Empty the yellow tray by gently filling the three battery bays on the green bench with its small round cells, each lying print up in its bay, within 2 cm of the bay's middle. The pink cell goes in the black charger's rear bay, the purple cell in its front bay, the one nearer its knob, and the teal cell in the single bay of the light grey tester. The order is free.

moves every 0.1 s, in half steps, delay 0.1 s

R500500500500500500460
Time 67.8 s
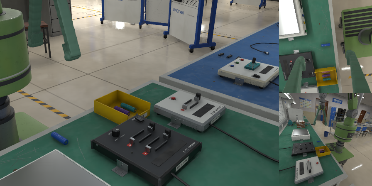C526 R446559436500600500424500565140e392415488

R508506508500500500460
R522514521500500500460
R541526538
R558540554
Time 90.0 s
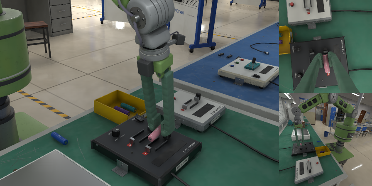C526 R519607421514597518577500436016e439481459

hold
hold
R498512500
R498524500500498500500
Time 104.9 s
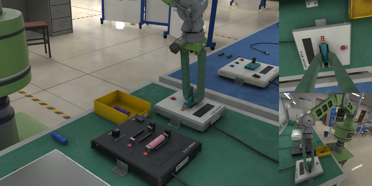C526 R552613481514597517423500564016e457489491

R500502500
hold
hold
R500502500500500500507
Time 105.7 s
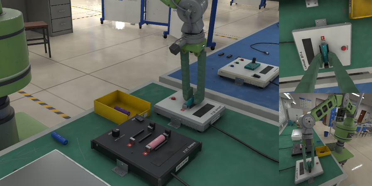C526 R552614481514597517423500564019e457489491

hold
hold
hold
R500484500498500502500
R496470499495498503505
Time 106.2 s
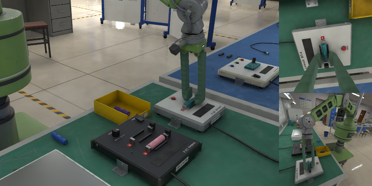C526 R552614481514597517423500564023e457489491

R482466500493488503500
R463476500493476503500
R445484498492462500500
R425492497490450500500
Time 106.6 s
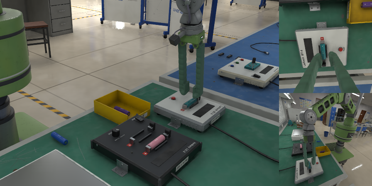C526 R548607481512598514417502556026e456481493

R410494498488442499500
R406498497488438497500
R406500497490436500500
R404500497491436502500
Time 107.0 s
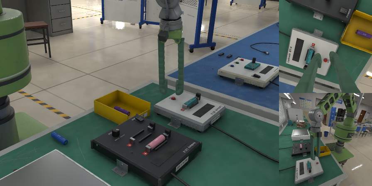C526 R529606481509599510402508517028e449463494

R404500497491436502500
R404500497491436502500
R404500499491436502500
R408502498491436504500
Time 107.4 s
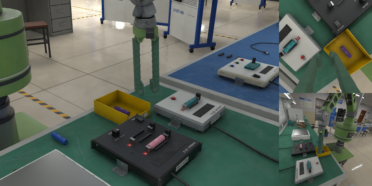C526 R508606480506600506406508467028e442451494

R416506498493442505500
R429514498495452505500
R451522499495466505500
R474524498495480505500
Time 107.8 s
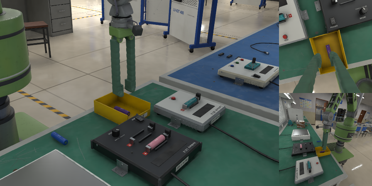C526 R489608480503600503429504430028e437444494

R488516499497492505500
hold
hold
hold
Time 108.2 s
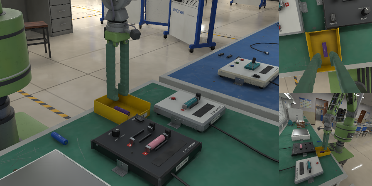C526 R485611480500600500436500424028e438445495

R500518500
R498536500
R500546500
R500546500
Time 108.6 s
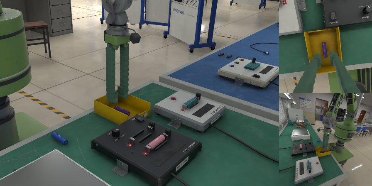C526 R485615480500600500435500424028e440448494

R500538500
R500528500
R500518500
R500514500
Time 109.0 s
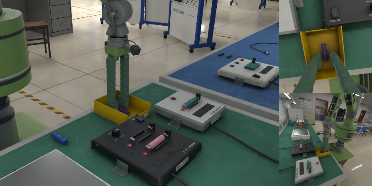C526 R485624480499600500435500424028e444455493

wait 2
R500502500500500500490
R500502500500500500490
R500502500500500500490
hold
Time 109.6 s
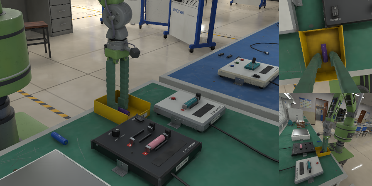C526 R485625480500600500435500424028e445456493

hold
R500502500500500500490
hold
hold
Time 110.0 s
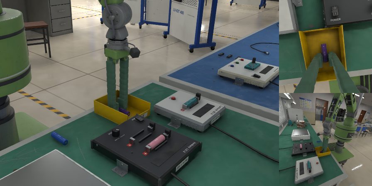C526 R485625480500600500435500424019e445456493

hold
hold
hold
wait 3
R500484500502500502500
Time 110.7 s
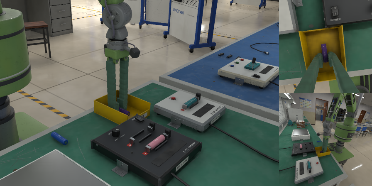C526 R485625480500600500435500424016e445456493

R500464500503500503500
R500442500503500505500
R498428500503502505500
R503430497505506505500
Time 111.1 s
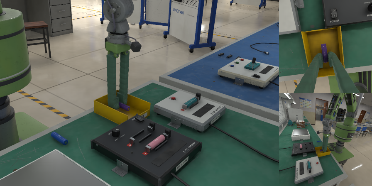C526 R485618480498600502435500424016e442451493

R505444487507512504500
R516464467508528502500
R524480450510544502500
R531490435510556500500
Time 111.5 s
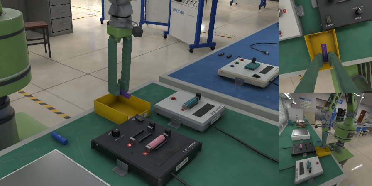C526 R487605476497600507427502432016e436445491

R532496429510562500500
R533498427508564500500
R535500426506566499500
R535500426506566499500
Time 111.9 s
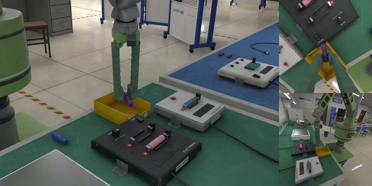C526 R493604461501599515404505472016e435450479

R535500426506566499500
R535500426506566499500
R533502427506564499500
R531504433504560501500
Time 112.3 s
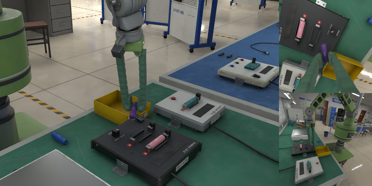C526 R501604444509598518403505524016e434457469

R528506439503554503500
R520512455503540503500
R512516472502524502500
R507510487500512500500
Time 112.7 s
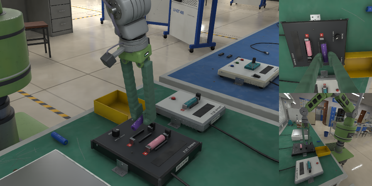C526 R507605431514597518420500560016e435465462

R503504497
R500500500498500500500
hold
hold
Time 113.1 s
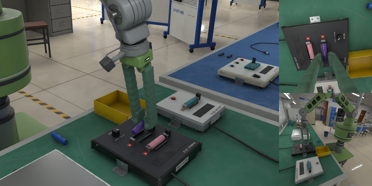C526 R508607430514597517423500564016e435467462

R502510502
R505522503
R505526503
R502522502
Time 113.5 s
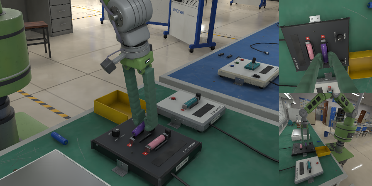C526 R508609430514597517423500564016e436469462

R500516500
R500510500
R500506500
hold
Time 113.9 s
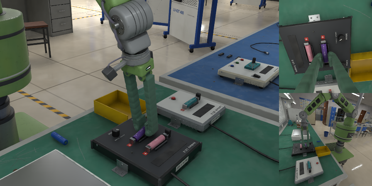C526 R508613430514597517423500564016e437471461

hold
R500502500500500500507
hold
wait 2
R500500500
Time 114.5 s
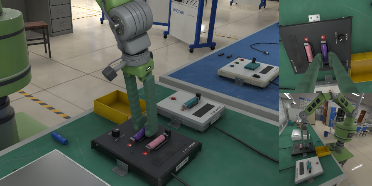C526 R508613430514598517423500564017e437471461

hold
hold
hold
R500486500495500503500
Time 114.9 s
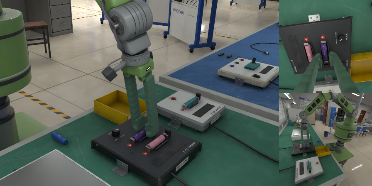C526 R508613430514597517423500564023e437471461

R500468500490500508500
R500444500490500510500
R498426498490500510540
R498416498490500510540
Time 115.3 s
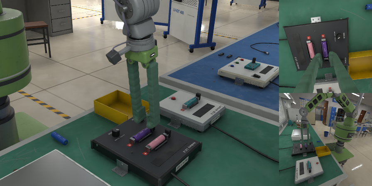C526 R508604430509599511423500564023e437466465

R498416500487500511540
R498432500487500511540
R500454500490500510540
R500478498494500507540
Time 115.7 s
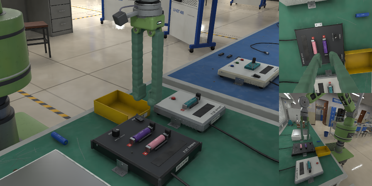C526 R508588430502600501423501564030e435456472

R500494500499500504540
R500500500500500500536
R500500500500500500500
hold
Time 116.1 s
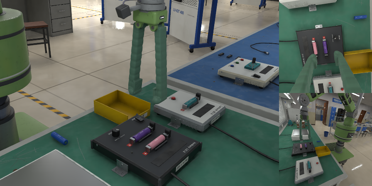C526 R508586430500600500423500564065e436455473

hold
hold
hold
hold
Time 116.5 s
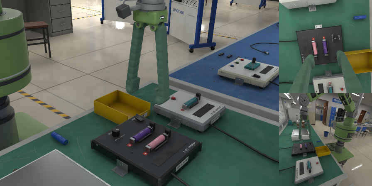C526 R508586430500600500423500564078e436456473

hold
hold
hold
hold
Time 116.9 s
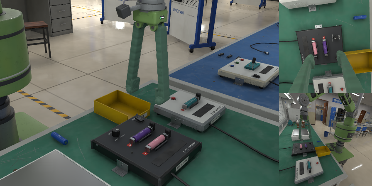C526 R508586430500600500423500564078e436456473

hold
hold
hold
hold
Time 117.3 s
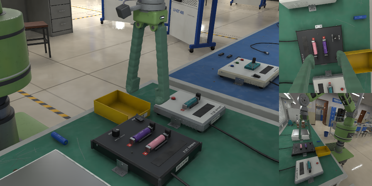C526 R508586430500600500423500564078e436456473

done
